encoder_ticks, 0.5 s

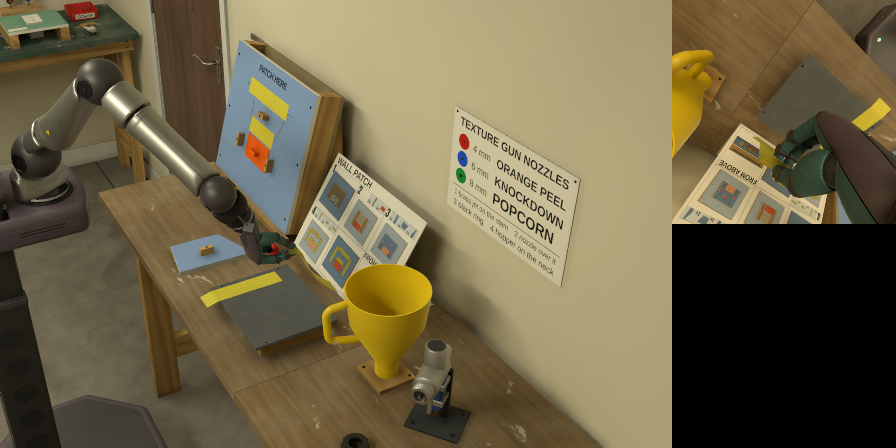R joints 61 47 0 76 39 48 95, 488 -494 269, 94 1 -35, -35 0 -94, 0, tips 15 41 124, 23 52 125, 6 51 125, -10 43 56, -22 42 51. Torso joints 838. Base. Camera -215 -1934 1334, 42 74 -53, 87 -49 1
2737,2577,2051,2908,2495,2592,3128,0,15,41,124,23,52,125,6,51,125,-10,43,56,-22,42,51,838,0,0,2048

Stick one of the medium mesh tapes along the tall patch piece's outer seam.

2739,2576,2052,2911,2496,2591,3125,0,16,53,119,22,47,123,5,44,121,-10,43,56,-22,42,51,838,0,0,2048
